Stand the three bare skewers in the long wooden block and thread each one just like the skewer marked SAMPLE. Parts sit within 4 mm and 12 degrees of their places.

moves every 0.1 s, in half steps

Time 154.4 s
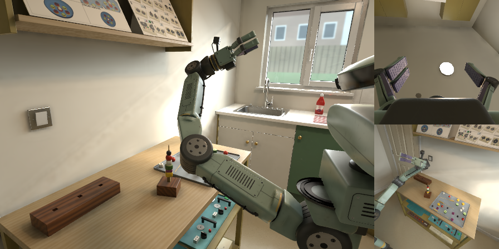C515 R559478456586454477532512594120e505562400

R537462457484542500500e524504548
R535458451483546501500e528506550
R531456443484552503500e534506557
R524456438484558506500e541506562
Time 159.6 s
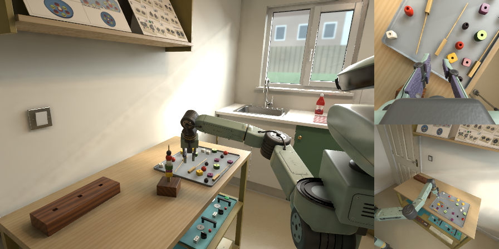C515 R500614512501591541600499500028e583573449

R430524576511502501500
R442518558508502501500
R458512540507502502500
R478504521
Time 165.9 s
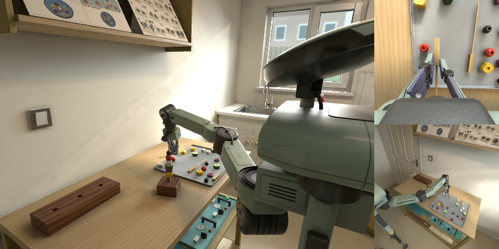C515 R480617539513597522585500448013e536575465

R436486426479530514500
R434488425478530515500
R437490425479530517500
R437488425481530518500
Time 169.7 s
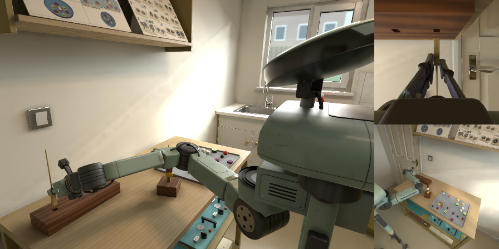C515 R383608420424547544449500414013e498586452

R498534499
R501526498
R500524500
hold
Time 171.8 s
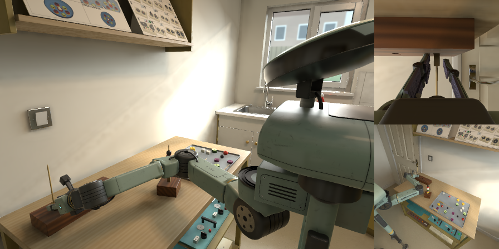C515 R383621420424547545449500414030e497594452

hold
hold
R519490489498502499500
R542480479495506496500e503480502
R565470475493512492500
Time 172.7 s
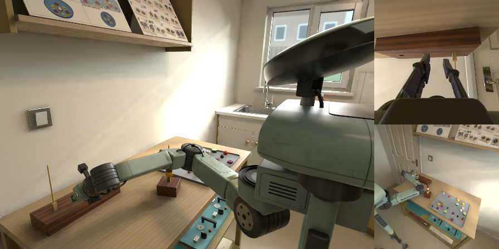C515 R404614424441562551434499425029e503588455

R558500584482530481500
R557500583481530482500e542490521
R559502587479530481500e548470520
R559500587478528483500e552464518
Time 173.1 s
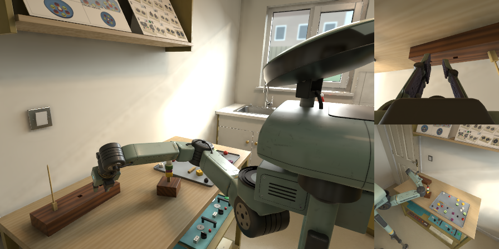C515 R416615442462577552419499441027e512586460

R558500584478528485500e556458516
R558502584478528485500e550474514
R559500587478528485500e550472511
R560504583477528487500e551472510
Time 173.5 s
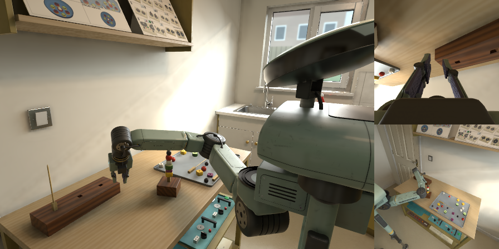C515 R428615458478586545410500457027e524579463

R561500581477528490500
R565502582476530491500e549486508
R569504577475528493500e552482505
R571502574477528494500
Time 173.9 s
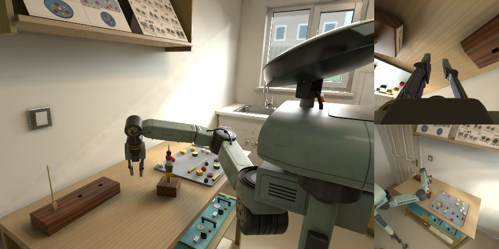C515 R444615478493595530402500479027e535575465

R577500571475528496500e550490504
R579502568475528496500e553484501
R582502567474528497500e549496503
R582504567474528500500e545510505
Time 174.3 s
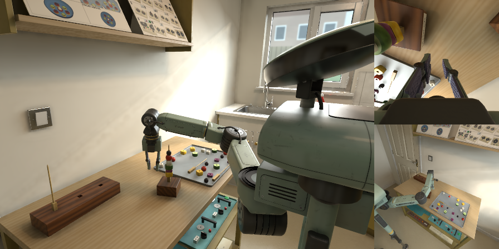C515 R461616492500599512400500500027e546574465

R584506568474528500500e546500500
R585504567474528500500e542488495
R582502564475528503500
R585504567476528504500
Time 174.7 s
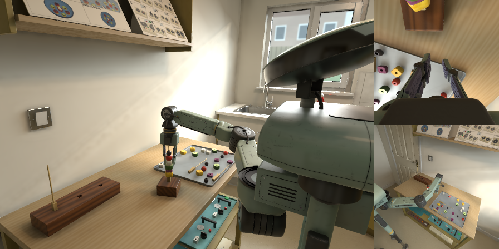C515 R479617507498600493402500521027e555574465

R583506566476526504500e521506499
R586504565477528507500e514498501
R585502567478528508500
R583504566478526508500
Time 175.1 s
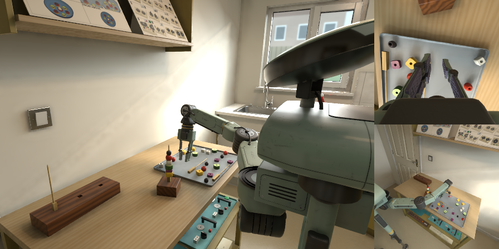C515 R497617521489597476409500541027e558575465

R577508561480526510500
R561506546484520508500
R544504532489514504500
R519502515496506502500
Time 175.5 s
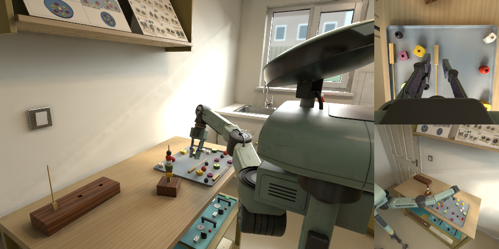C515 R509618530480592467415500553027e552578466

hold
hold
hold
hold
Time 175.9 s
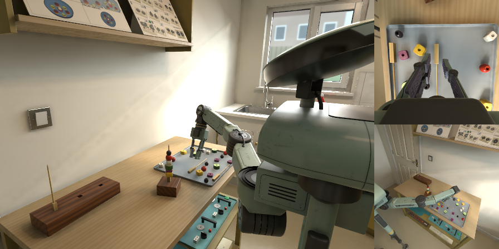C515 R509618530480593468415500553027e552578466

R499518502
R499538502
R500554500
R500558500
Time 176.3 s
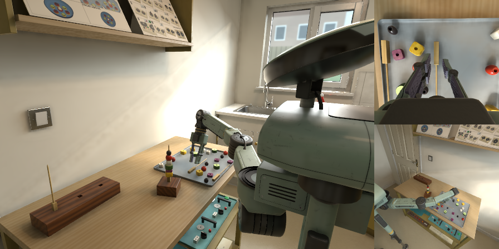C515 R509627530481593468415500552027e554582467

R500550500
R500538500
R500520500
hold
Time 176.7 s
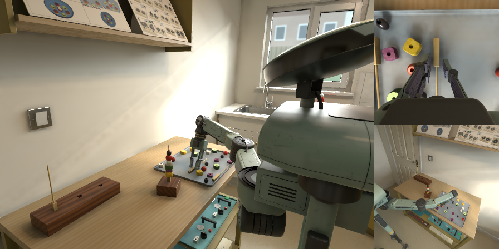C515 R509633530480593468415500552027e556586467

hold
R500500500500500500473
hold
hold
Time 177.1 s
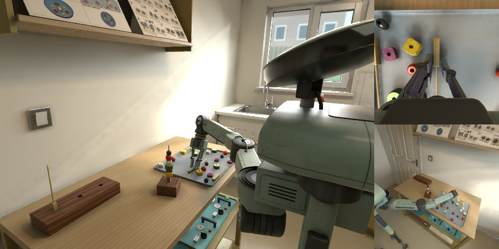C515 R509633530481593468415500552016e556586467

hold
hold
hold
hold
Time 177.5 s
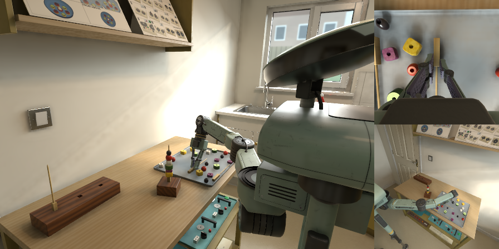C515 R509633530480593468415500552013e556586467

hold
hold
hold
R500476500503498500500
R497450498505494497500
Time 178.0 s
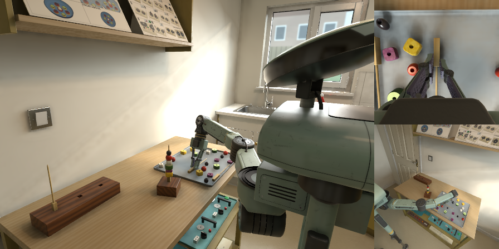C515 R509632530481593468415500552013e556585467

R484424488513486493500
R466418476519478489500
R449428462521474489500
R434446451523472490500
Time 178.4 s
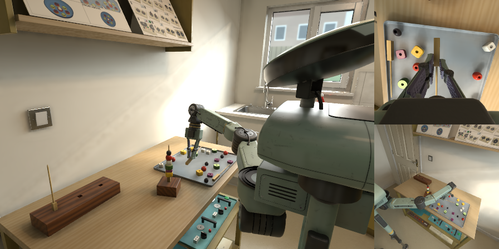C515 R502616525491597479408500539013e557574465

R430460447525474491500
R428462446525472494500
R429464444525472494500
R429468444525472494500
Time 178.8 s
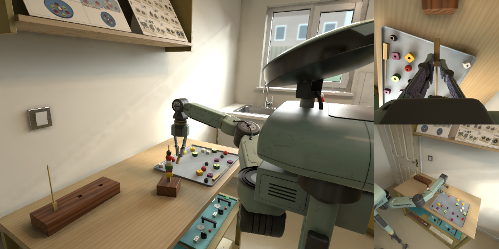C515 R487608514500600497402500520013e558566463

R428472443525472497500
R428474443526472500500
R429476444527474501500
R429480444527474501500
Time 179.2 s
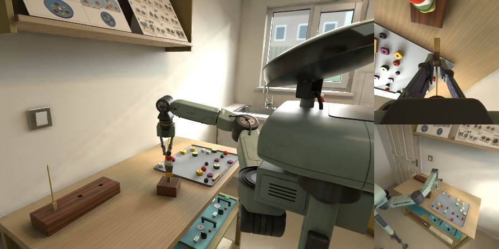C515 R474603503500599514400500502013e555559460

R429486444526472503500e477496500
R428488443525472504500e474514507
R428490443526472505500e472506503
R428492443526472505500e469508504
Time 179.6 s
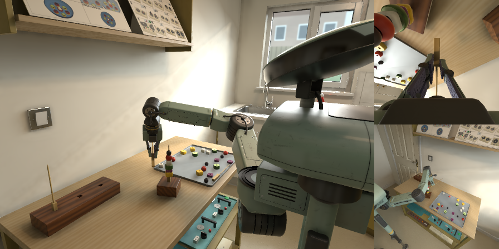C515 R458599491494594533402500481013e550559460

R428496443525472507500e467518507
R428500443524474509500e468514505
R426502442524472511500
R426502442526472513500e466518504
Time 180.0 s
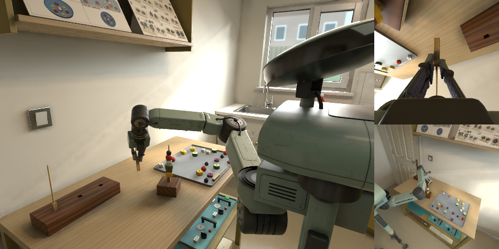C515 R443599478481586548408500462013e542561461

R427502445524472514500e464532507
R427502445523472516500e463526504
R427502445523472516500
R431504445520472516500
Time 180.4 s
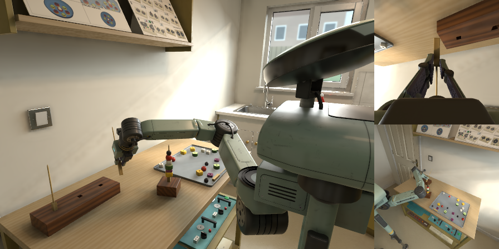C515 R425599465459571557419500442013e534565462

R428504446519472518500
R428504446521472519500
R428502446519472520500
R427504447518472522500
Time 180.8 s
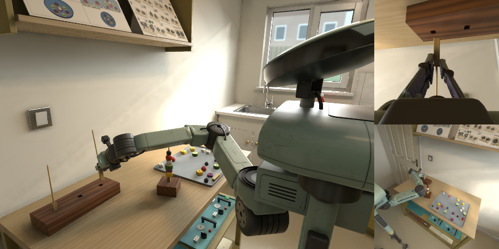C515 R409600453439556556432500426013e526568461

R428504449515472522500
R432506451514472521500e471516495
R450514466512478517500e482510496
R474522482507486511500e493518502
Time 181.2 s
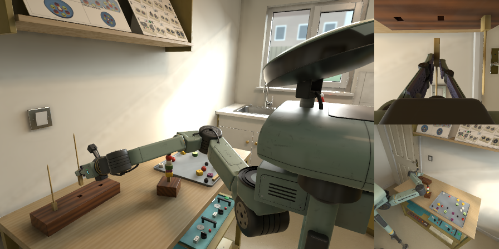C515 R396601444423542549446500416013e520572460

R491518493e499516504
R497506500500498503500e502504501
hold
hold
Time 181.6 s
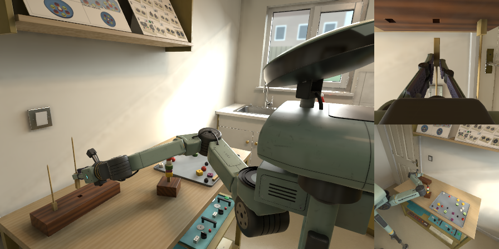C515 R394604442420538546450500413013e520574461

hold
hold
R500500500
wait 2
R504518498
R505536497
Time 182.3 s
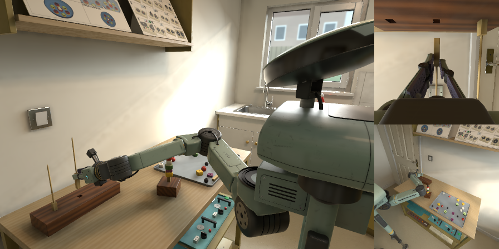C515 R394605442420538546450500414013e520575461

R504540498
R501534498
R501528498
R501522498
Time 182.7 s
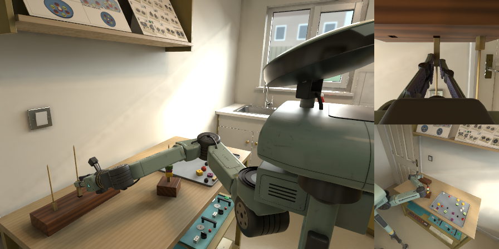C515 R395612442420538547450500414013e520580462

R501512498
hold
R500500500500502500500
hold
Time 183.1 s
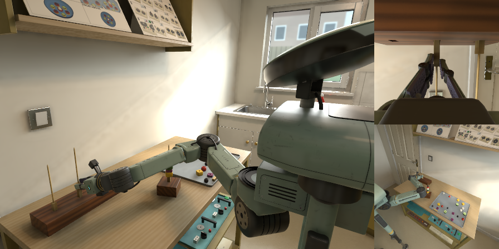C515 R395614442420538547449500414013e519581462

hold
R500516500e502500501
R500530500
R500536500
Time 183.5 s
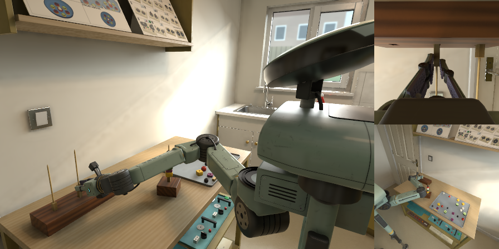C515 R395617442420538547449500414013e519582462

R501532498
R501518498
hold
hold
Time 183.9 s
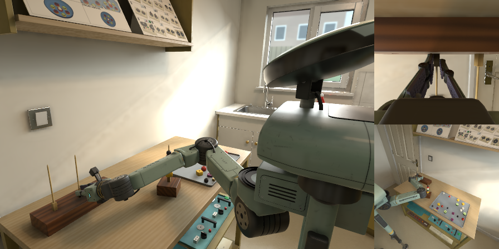C515 R395621441420537547449500414013e518585462

R500500500500500500517
hold
hold
hold
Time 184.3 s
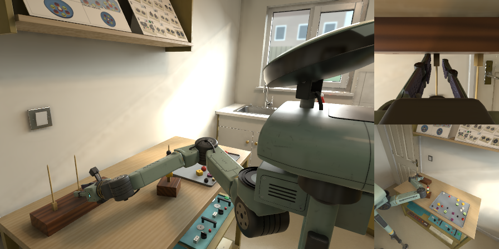C515 R395621441420537547449500414030e518585462

hold
hold
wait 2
R519490489498502499500
R543480475498506496500
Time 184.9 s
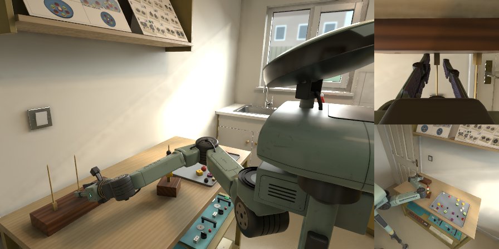C515 R398620440421538548448499415030e519584462

R567468466496510492500e517462501
R586462466493516489500e520450498
R599462481490524487500
R606468495488528483490
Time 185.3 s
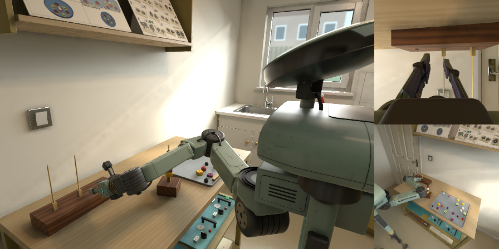C515 R417612434431547555437499422030e524576462

R610468506485532480500
R613470508484534482500
R612470510482534484500
R610474513482534484500e544472502
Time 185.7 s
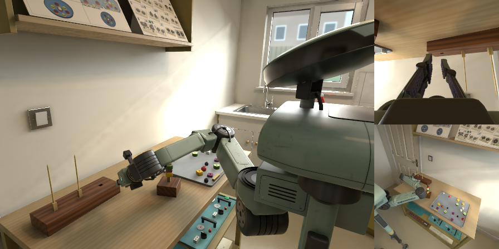C515 R440606436451562562421499439020e532571463

R606478520481532485500e563450494
R605480525481532485500e571456495
R600484531480534487500e571478497
R598490537477534487500e584472490
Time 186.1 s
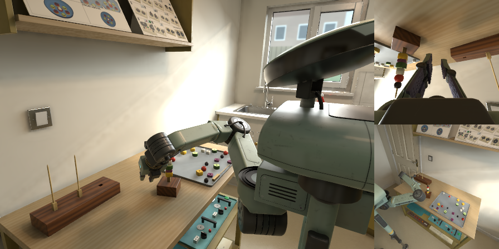C515 R462603441472574561409499458020e547563462

R598496544477534490500e593482489
R598496550476534491500e594500490
R595504557476534491500e602494481
R588508562477532494500e599496474
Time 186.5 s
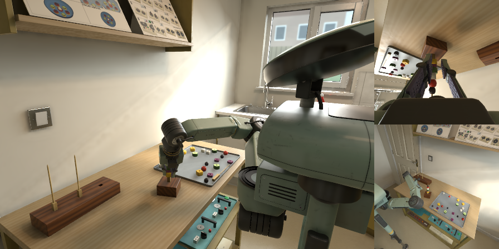C515 R483603452490585552402500481020e567561459

R588510567478532495500e593512476
R585514573477532497500e589504468
R582520577477532497500e579504468
R579520580477532500500
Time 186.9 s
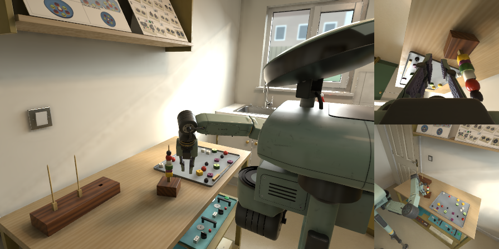C515 R501606468502593537400500505020e587563453

R575522579479530501500
R573524578480530502500e547514476
R572524577482528504500e544498471
R575522579481528505500
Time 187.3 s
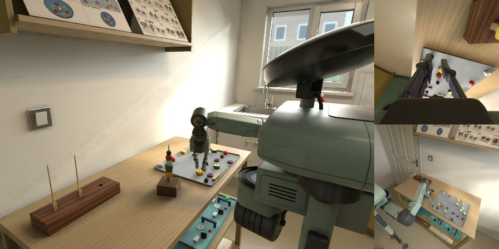C515 R516611485506598521403500526020e598567448

R576524581479530507500
R573524578482530506500
R573524578482528506500
R570522573484526508500
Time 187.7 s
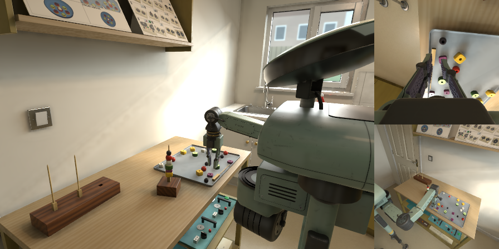C515 R532616502503600505411500546020e602572447

R558520559487522507500e504504498
R539514541492516504500e502488494
R518504519e497484498
R503500505
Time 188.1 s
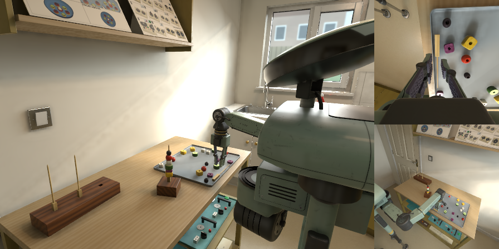C515 R540618509500600499416501554020e602572446

hold
hold
hold
R499520502
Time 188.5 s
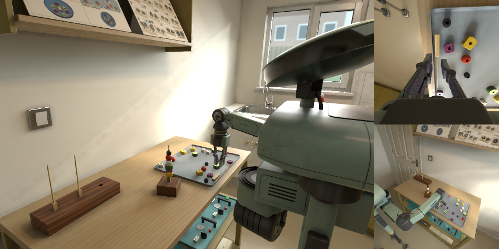C515 R539619509501600500416501554020e602571446

R500542503500498500500
R499556504
R500558503502498501500
R499548502
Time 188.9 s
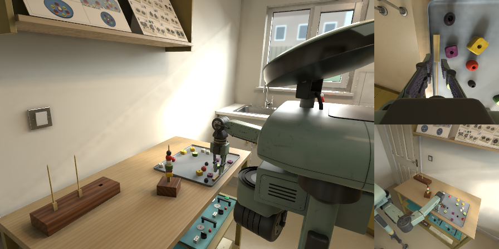C515 R540630510500600500415500553020e604577447

R500530500500498500500
R500516500
R500504500
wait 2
R500502500
R500500500500500500480
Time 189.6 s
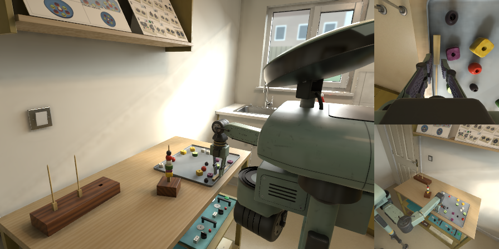C515 R539633510500600500415500552020e604578447

hold
hold
hold
hold
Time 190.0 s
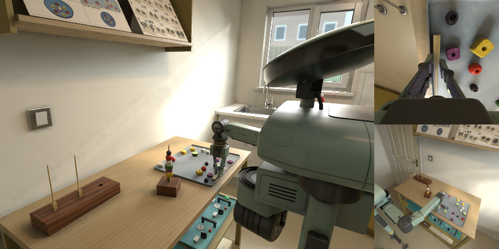C515 R539633510501600500415501552014e604578447

hold
hold
hold
R500478500
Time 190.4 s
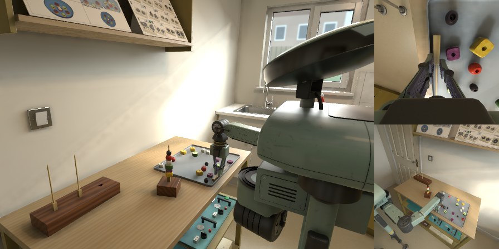C515 R539633510500600500415500552013e604578447

R496456502
R483446509
R462452516
R436470529
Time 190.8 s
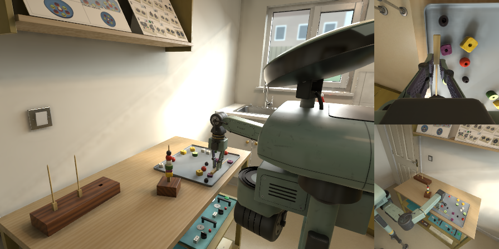C515 R536623512500600500415500552013e600573449

R413490539
R404500544
R403502543
R408508539
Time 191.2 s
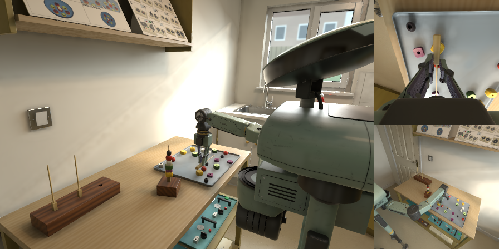C515 R516621520501600499415501552013e581573459

R419516535
R451530523
R483542509502500501500
R500546503
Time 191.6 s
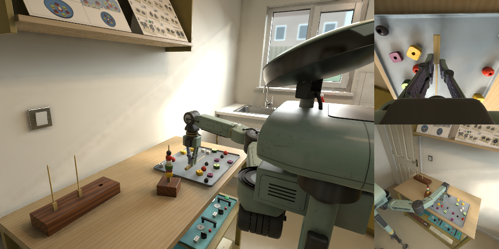C515 R505627525501600500415501552013e569576463

R500540500
R500522500
R500508500500500500515
hold
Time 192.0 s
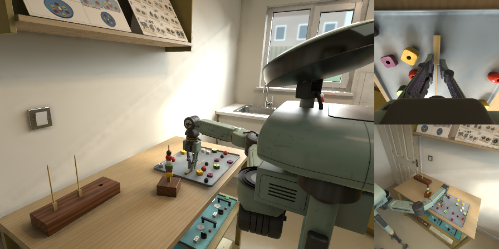C515 R505633525500600500415500552014e570578464

hold
hold
hold
hold
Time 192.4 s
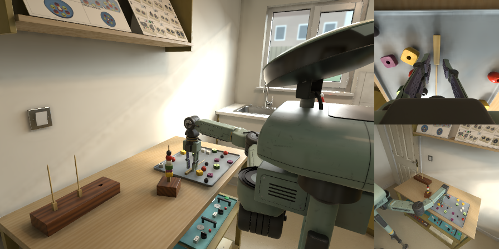C515 R505633525500600500415500552028e570578464

R502500501495500503500
R502500501489500507500
R500502500485500509500
R498502499484500510500
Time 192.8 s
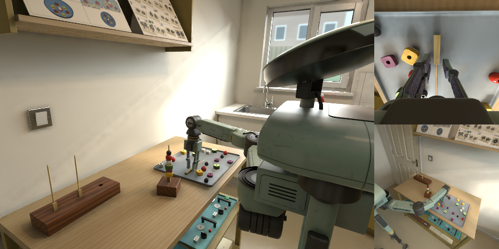C515 R505633525496600493415500552028e569580464

R500502500484500510500
R500502500484500510500
R500500500484500510500
R500500500485500509500
